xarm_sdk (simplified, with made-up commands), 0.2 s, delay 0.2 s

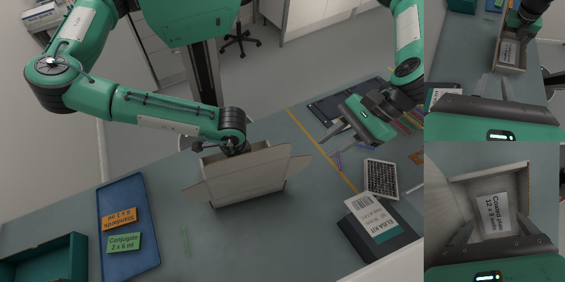R 593 -8 87, 0 0 -100, -100 0 0, 99. L 661 210 208, 1 -64 -77, -100 -2 1, 32. Base. Camera 898 -64 689, -58 1 -81, 22 96 -14
right.set_servo_cartesian([593.0, -7.8, 86.6, -179.8, 0.0, -90.2])
right.set_gripper_position(762)
left.set_servo_cartesian([661.4, 210.0, 207.8, 179.6, -39.6, -88.7])
left.set_gripper_position(247)
base.move(0.0, 0.0, 0.0)

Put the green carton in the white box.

right.set_servo_cartesian([579.8, -91.5, 111.9, -180.0, -0.1, -91.8])
left.set_servo_cartesian([661.6, 209.6, 208.3, 179.6, -39.5, -88.7])
